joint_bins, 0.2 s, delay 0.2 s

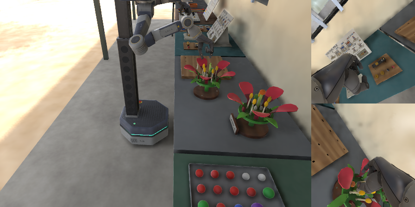R joints 88 64 -73 104 58 -69 -9, 474 -431 1049, 12 -23 -97, 97 22 6, 19, tips 15 24 124, 15 71 125, 7 43 74, -10 40 66, -21 39 59. L joints -17 101 83 123 -67 -100 -103, 370 369 1112, -1 0 -100, -100 0 1, 11, tips 17 -28 107, 17 -65 108, 6 -43 74, -10 -40 66, -21 -39 59. Torso joints 649. Base. Camera 272 -1591 1519, -8 81 -58, 100 9 -2

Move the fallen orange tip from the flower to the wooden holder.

128 125 126 125 126 131 125 50 128 128 128 128 128 128 128 128 128 128 128 128 128 128 128 128 128 128 128 128 128 128 30 128 128 128 128 128 128 128 128 128 128 128 128 128 128 128 128 128 128 128
